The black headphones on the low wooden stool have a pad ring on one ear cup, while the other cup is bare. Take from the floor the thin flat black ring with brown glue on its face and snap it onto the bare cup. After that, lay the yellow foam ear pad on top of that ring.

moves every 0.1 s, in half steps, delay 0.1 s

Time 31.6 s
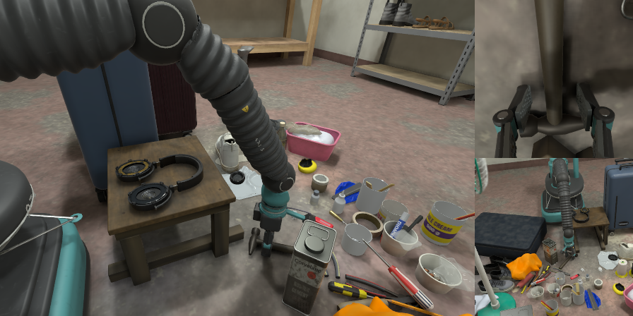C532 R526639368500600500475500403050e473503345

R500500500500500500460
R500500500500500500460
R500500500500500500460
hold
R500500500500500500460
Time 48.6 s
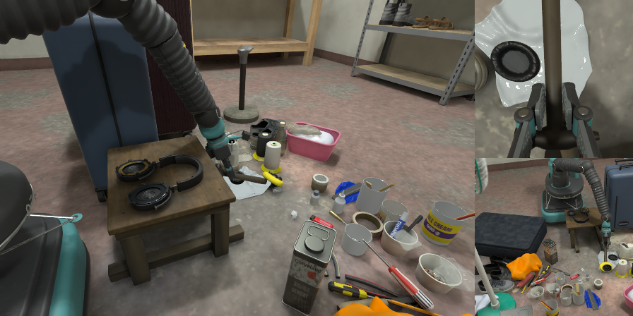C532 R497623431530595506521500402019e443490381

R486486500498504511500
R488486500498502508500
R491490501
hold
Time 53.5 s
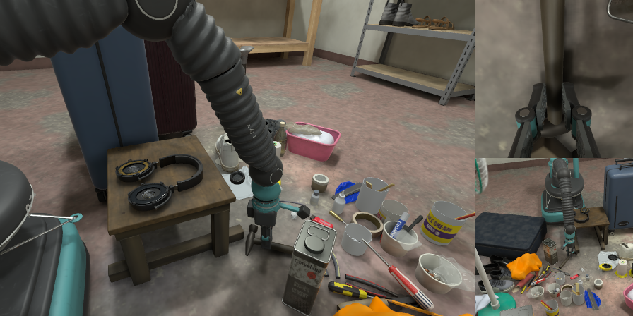C532 R524635367510599497476500403017e471496347

R500498500
hold
hold
hold
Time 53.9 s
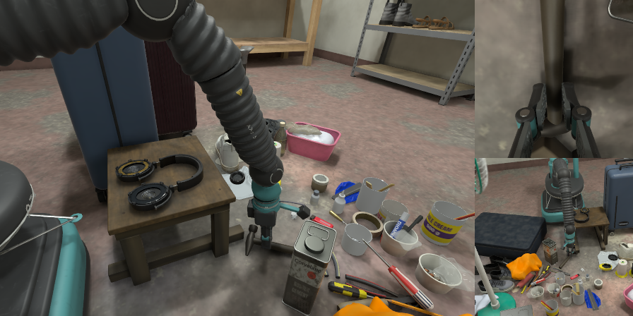C532 R524635367510599498477500403017e471496346

hold
hold
R500500500500500500529
hold
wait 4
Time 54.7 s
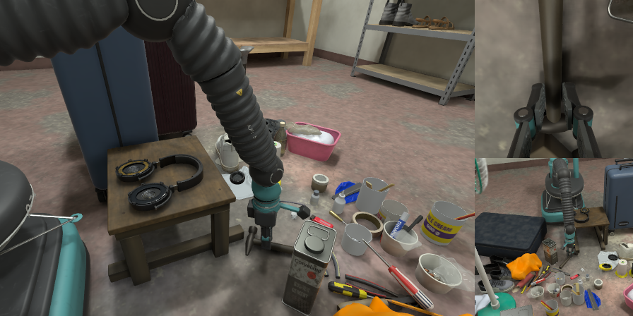C532 R524635367510599498477500403033e471496346

hold
hold
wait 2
R500480500
R502458503
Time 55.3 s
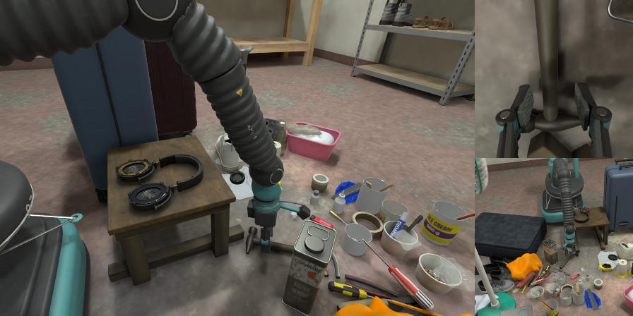C532 R524635367510599498477500403046e471495346

R505436516
R507430529500504500500
R508440535503518501500
R506462532506532501540
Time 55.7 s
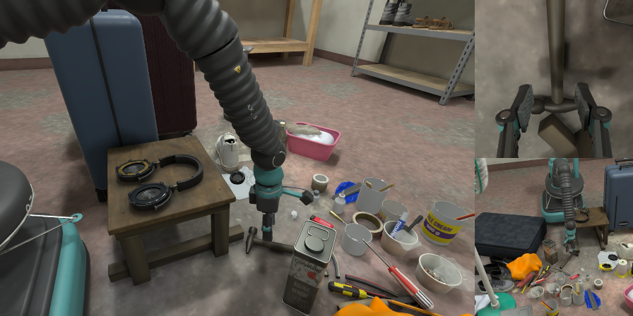C532 R526622372510599498474501403046e468485348

R504480528508538502540
R504486526508538502540
R503490524508538502540
R502492522508538502540
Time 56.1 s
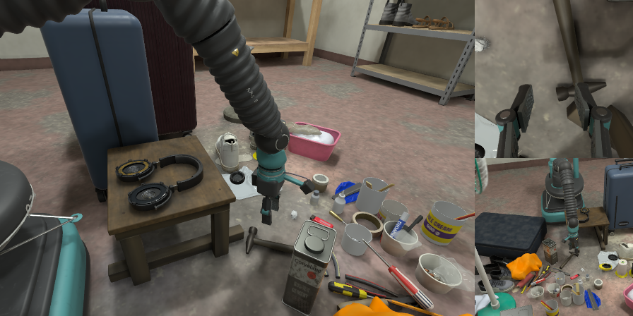C532 R527617377509600501449505414052e467484349

R501492521508538502538
R502494518508538502500
R503494519508538502500
R503496519508538502500
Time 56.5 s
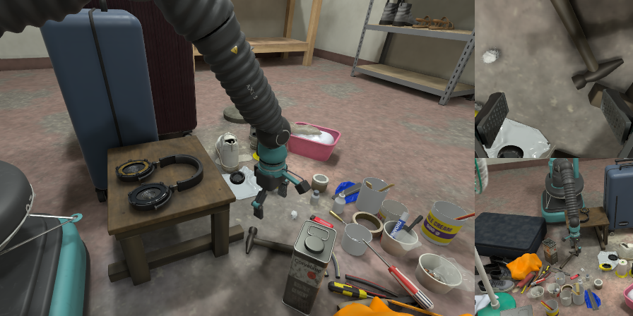C532 R527616382508600504427509432096e467485350

R503496519508538502500
R502496518508538502500
R500494519508538502500
R501494521509538504500
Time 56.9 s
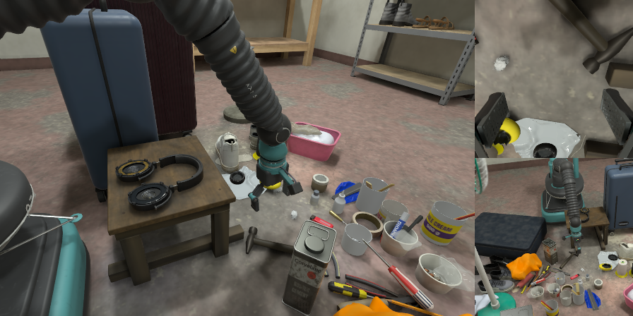C532 R527615386509599508411511456096e466485351

R503494519508538505500
R502496518508538505500
R501496521508538505500
R501496521508538505500
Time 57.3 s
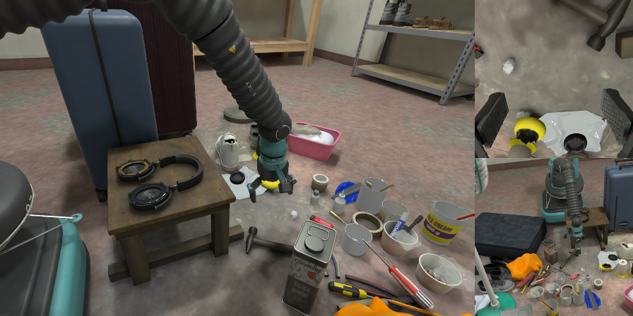C532 R528614390508599511402510484096e466485352

R503496519509536506500
R503496519510536505500
R503498519509538506500
R502498522509538506500
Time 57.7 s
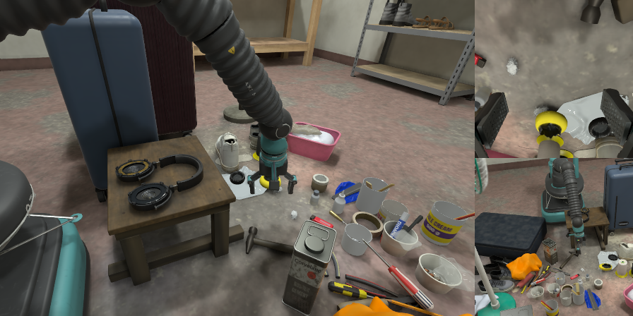C532 R528613394508599515401506512096e466486353

R502498522509538506500
R502498522509536506500
R502498522509536506500
R502500522508538509500
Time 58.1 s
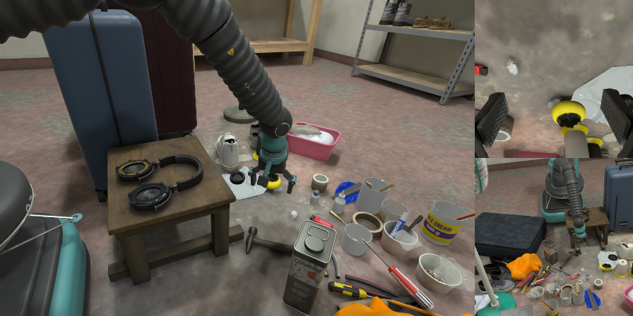C532 R529613399508598519408500539096e465488354

R503500524508538509500
R503500524510536508500
R503500524510536508500
R503500524508536509500
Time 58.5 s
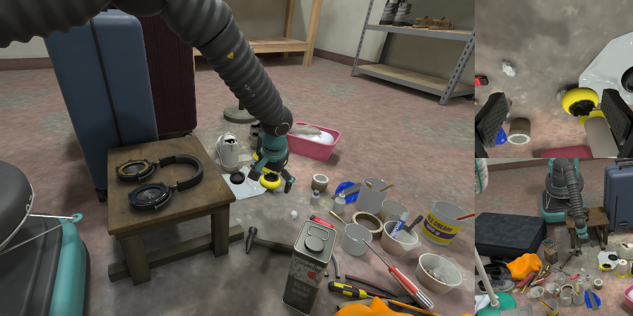C532 R529613404508597523422491563096e465490355

R503502524508536509500
R504502521508538509500
R504502517509538511500
R502500515509536511500
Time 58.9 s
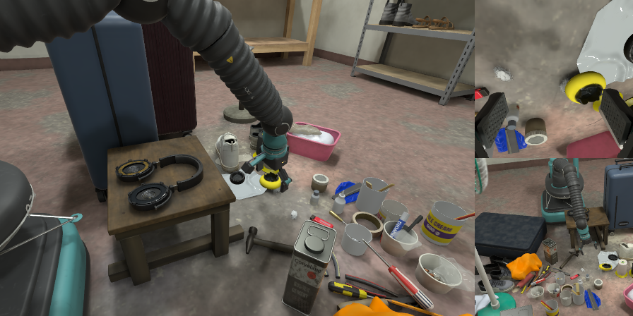C532 R530613409508596526444482581096e465492356

R502502515509536511500
R502502515509536511500
R502502515508536512500
R502500515508536512500
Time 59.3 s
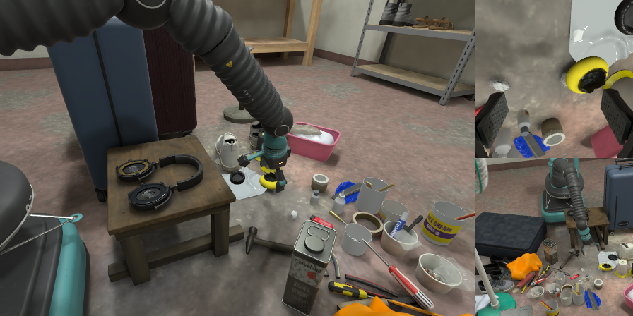C532 R531614412507595531469473591096e465494357

R502502515509536513500
R504502517509536513500
R504502517509534513500
R502502515509534513500
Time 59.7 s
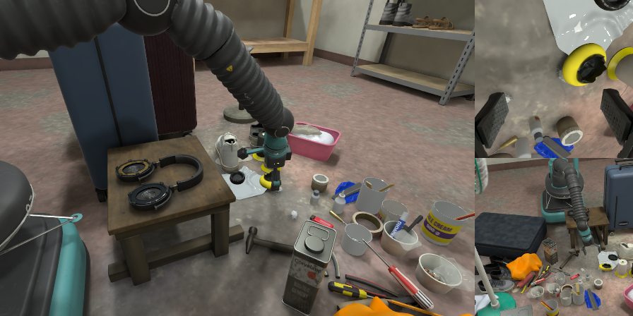C532 R531614415507594534497466594096e466496357

R502504515509536513500
R504504517509536513500
R502502518509534513500
R502502518510534515500
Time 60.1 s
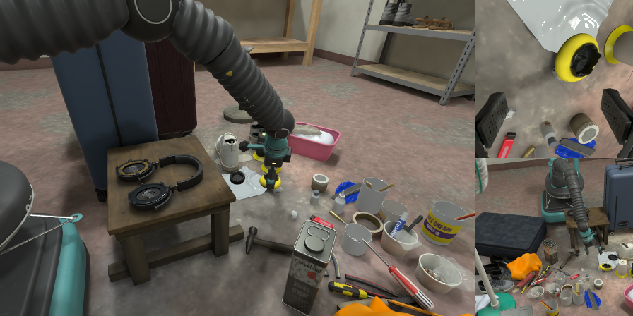C532 R532615419507592538525462589096e466499358

R504502517508534516500
R504504517508536516500
R502504518508534516500
R502504518510534515500
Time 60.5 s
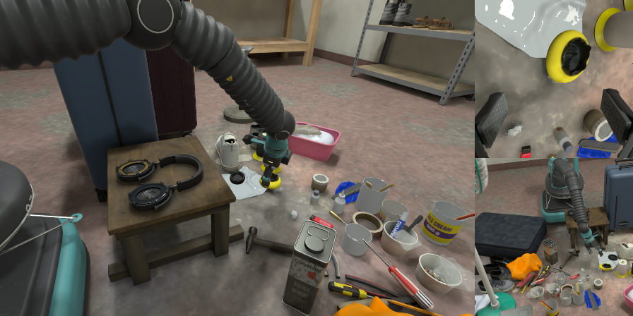C532 R532616422506591542551461577096e466502358

R504504517510534515500
R505504518508534516500
R505504518508534516500
R502504518509534518500
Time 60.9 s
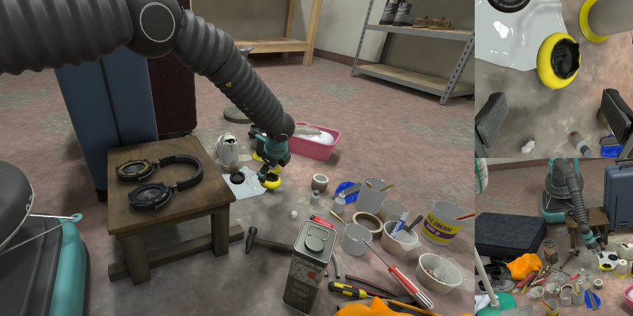C532 R533617426507589546573465559096e466505359

R504504517509534518500
R505504518509534518500
R503506519509532518500
R503504519509532518500
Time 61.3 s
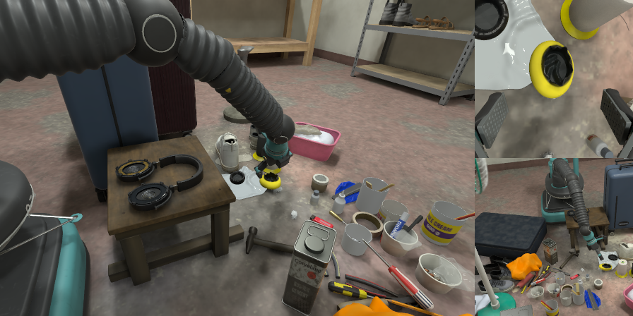C532 R534618430507587549589473536096e466509360

R505504518509532518500
R505504518510532520500
R502506518510532520500
R505504518510532520500
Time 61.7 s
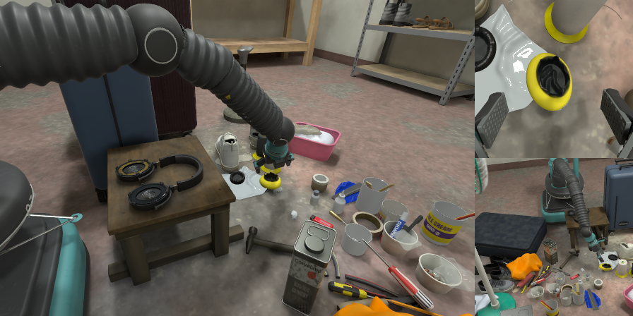C532 R535619434507584554598484512096e466513360

R504504517509530518500
R502506515508526516500
R503502512508520512500
R503502508504512507500
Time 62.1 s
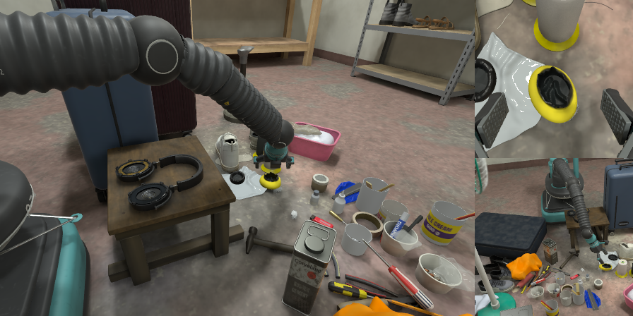C532 R535620437508582557600497491096e465516361

R502500503502506503500
hold
hold
hold
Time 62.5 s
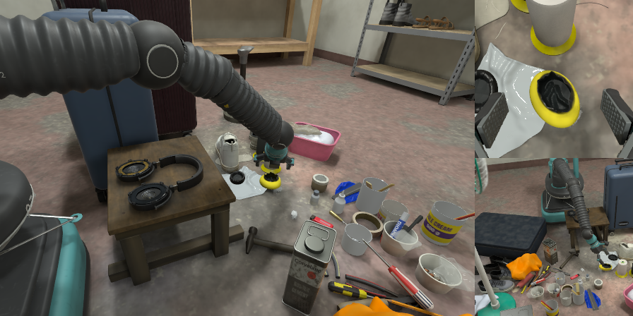C532 R536620438508581558599500487096e465517361

R500514500
R498528501
R498544501
R501548502
R500554500
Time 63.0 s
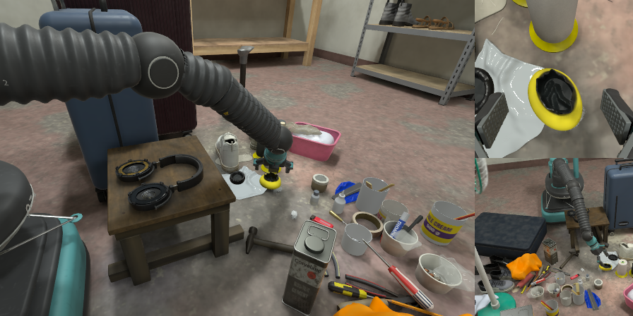C532 R535627438508581558599500487096e465526360

R500546500
R500536500
R500526500
R500516500
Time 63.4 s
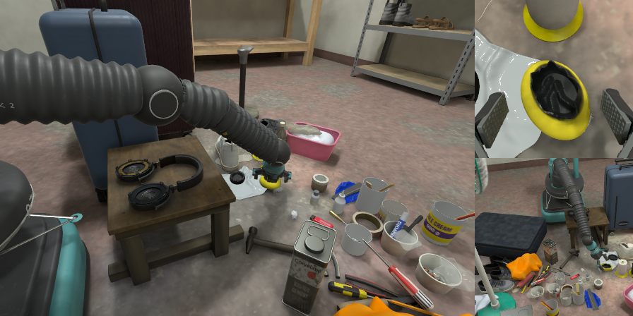C532 R535636438508581558599500487096e463536360

hold
hold
R501498502500502500464
hold
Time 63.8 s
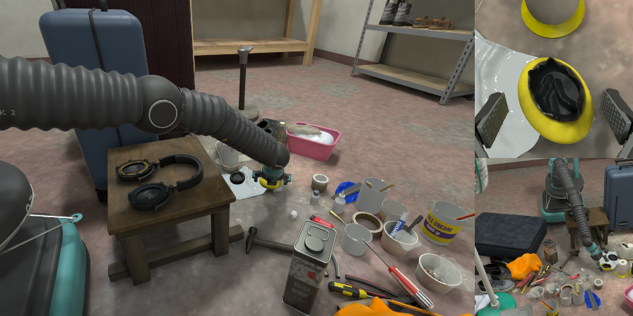C532 R535637438508581558599500487096e463538359

hold
hold
hold
hold
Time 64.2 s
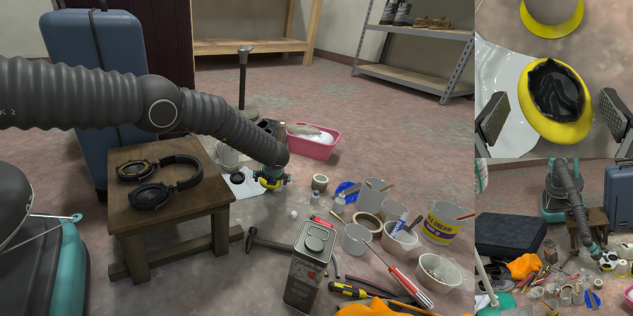C532 R535637438508581558599500486078e463537360

hold
hold
hold
hold
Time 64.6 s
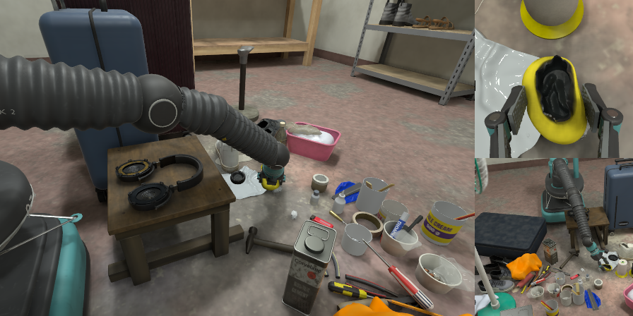C532 R535637438508581558599500486060e463537360

hold
R500482500
R500462500
R502446499499496498500
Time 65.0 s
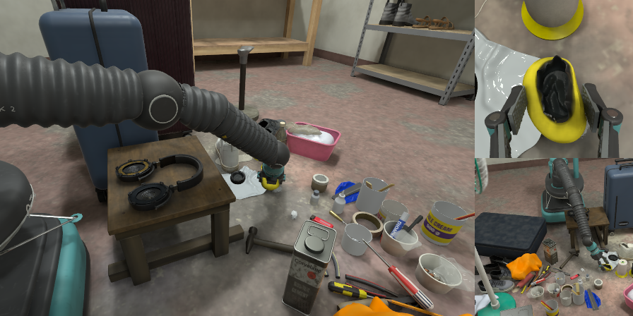C532 R535633439509581558599500486060e464532360

R499438498498492497500
R500422500498484494500
R498408501496476490500
R497400499496470486500
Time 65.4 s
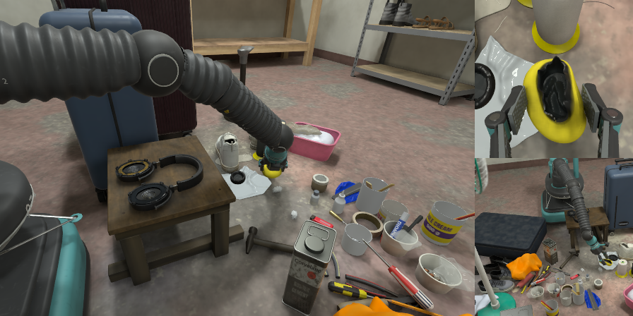C532 R535618438506581558600495497060e465516361

R493394497496466486500
R481396486494466487500
R466402477492464491500
R455418470491464494500
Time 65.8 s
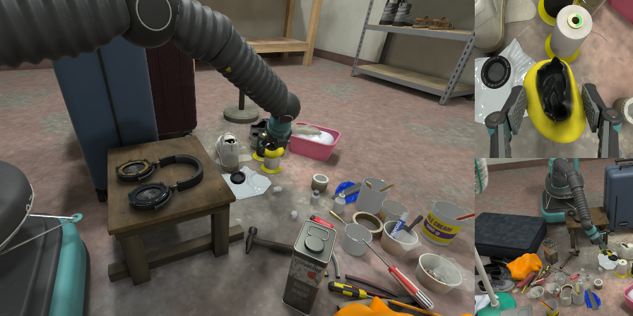C532 R531596436500583555596485522060e464494359

R449434464490464495500
R443444458489464498500
R438450454490462499500
R430456450491462501500
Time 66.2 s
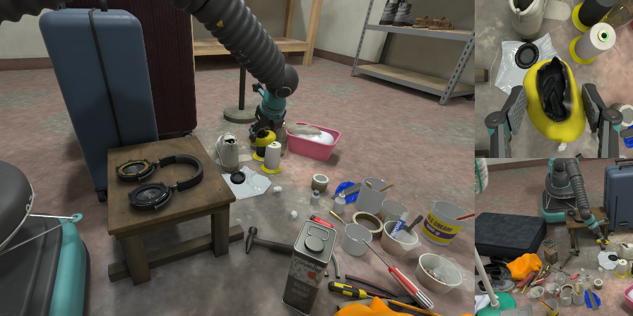C532 R520583428490587548587484547060e460477356

R423456447491462501500
R418458443490462504500
R415460441490462504500
R412460440492462505500
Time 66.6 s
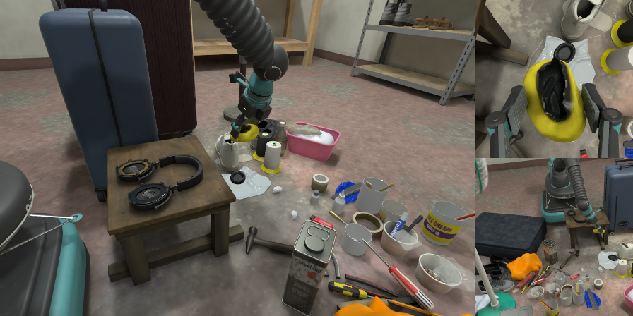C532 R503574416477589539571488569060e453461352

R413458442494462506500
R415460441494460506500
R416462440495460508500
R418466443497462507500
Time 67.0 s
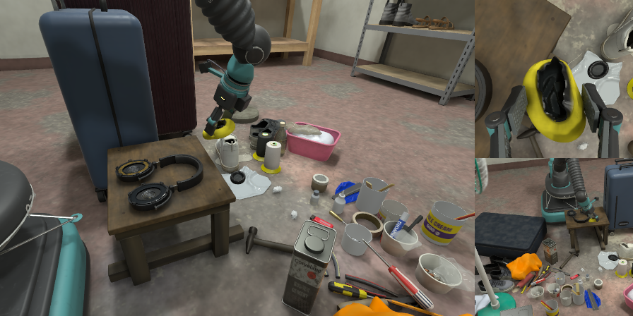C532 R485565403465589528549492587060e445448347

R423472447497462507500
R428476451496462509500
R432482453498462511500
R426486450498464511500
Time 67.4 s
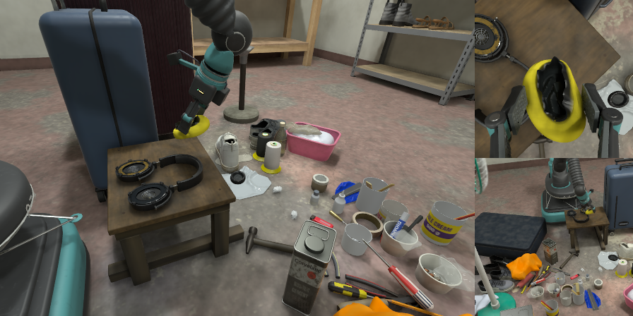C532 R469560392455588516524495597060e439441344

R416492447497468514500
R413504446496468517500
R418516450496468519500
R427526456494468520500
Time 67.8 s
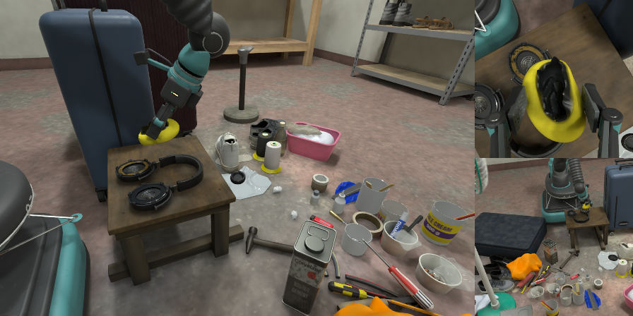C532 R452560381443582503502498600060e435438344

R436534463494472520500
R450542470495478518500
R465548479498484511500
R484546489499490506500
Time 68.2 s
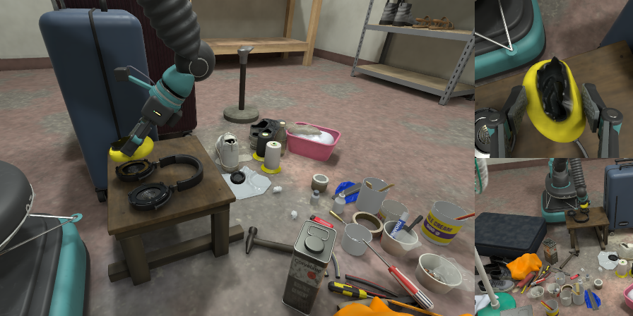C532 R441569375435575490485500599060e438443349

R495538496
R500530500
R501524502
R500514500
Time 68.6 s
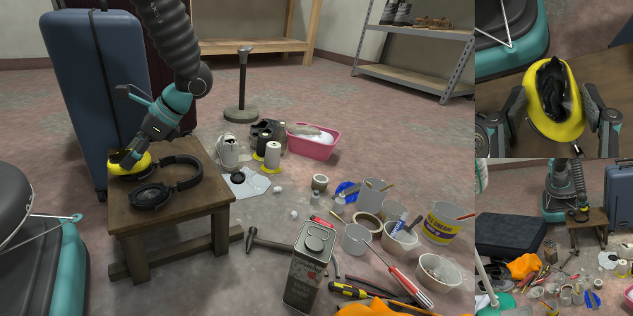C532 R440576375434574489483500599060e441448352

hold
R500500500
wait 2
R506502501
R511502502
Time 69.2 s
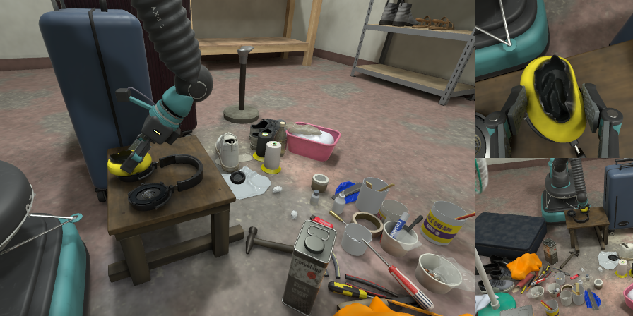C532 R440576375434574489483500599060e442449353

R509502504
hold
hold
hold
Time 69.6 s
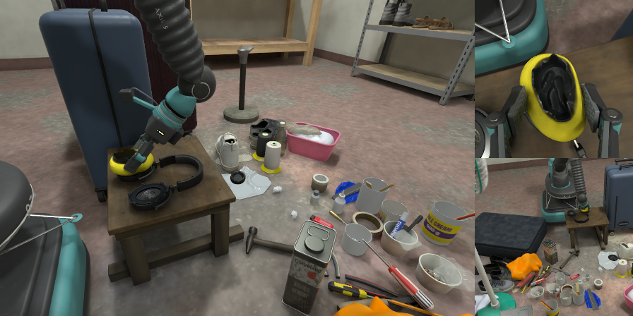C532 R442577375434574489483500599060e442449353

R500500500500500500525
hold
hold
hold
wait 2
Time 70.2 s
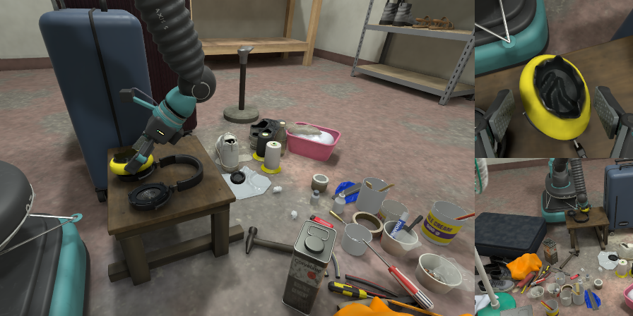C532 R442577375434574489483500599085e442449353

R500492500
R500478500
R503462501
R507450500
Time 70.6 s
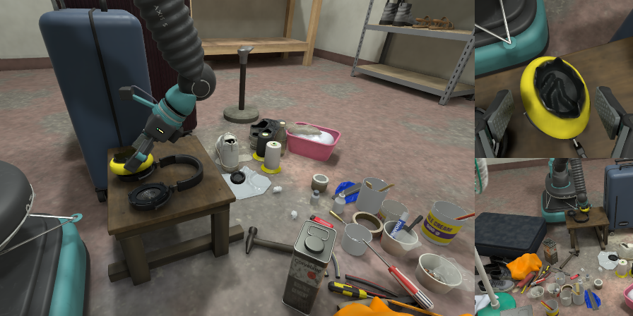C532 R442574375434575489483500599085e441446351

R515440502
R527430504
R535424506
R542420506
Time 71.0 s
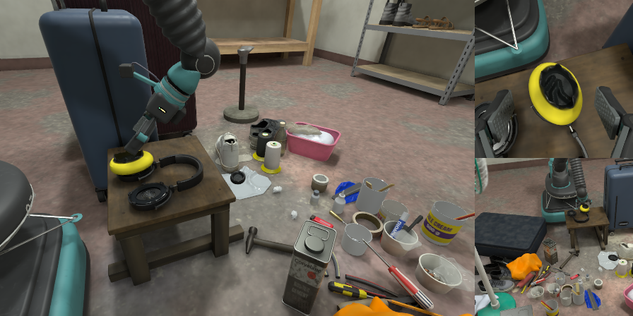C532 R446560376434575489483500599085e436440346

R542424506
R538434507
R529448505
R521462503
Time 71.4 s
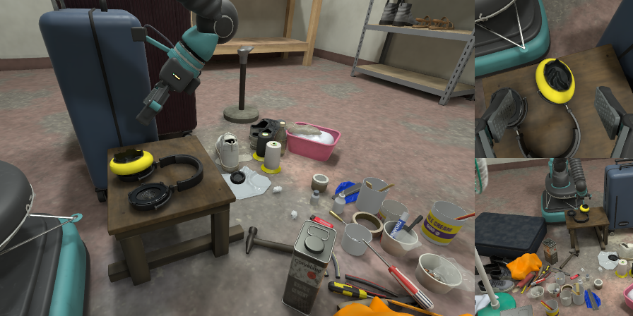C532 R454545377434575489483500599085e434436342

R513478501
hold
R500500500
hold
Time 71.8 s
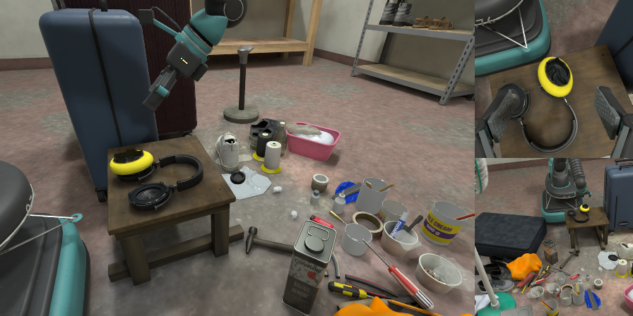C532 R456541378434574489483500599085e434436342

hold
hold
hold
hold
